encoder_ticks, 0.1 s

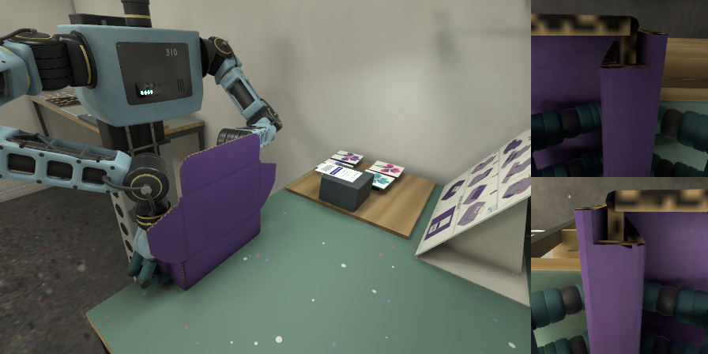R joints 79 56 -105 111 74 -70 -33, 415 -225 -8, 0 0 -100, -3 100 0, 3, tips 19 -10 108, 19 9 106, -19 9 106, -19 -10 108. L joints 44 9 -65 91 44 -101 -22, 410 -16 -7, 0 0 -100, -2 100 0, 7, tips 19 13 108, 19 -11 107, -19 -11 107, -19 12 108. Torso joints 698. Base. Camera 803 -405 416, -55 70 -45, 77 63 3
2948,2690,850,3311,2896,1255,1668,3,19,-10,108,19,9,106,-19,9,106,-19,-10,108,2546,2151,1305,3078,2543,900,1794,7,19,13,108,19,-11,107,-19,-11,107,-19,12,108,698,0,0,2048

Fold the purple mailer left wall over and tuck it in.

2948,2692,851,3313,2898,1254,1668,0,19,-2,101,19,-1,98,-19,-2,97,-19,3,97,2550,2150,1308,3082,2546,892,1796,7,19,14,109,19,-11,107,-19,-10,107,-19,13,108,698,0,0,2048
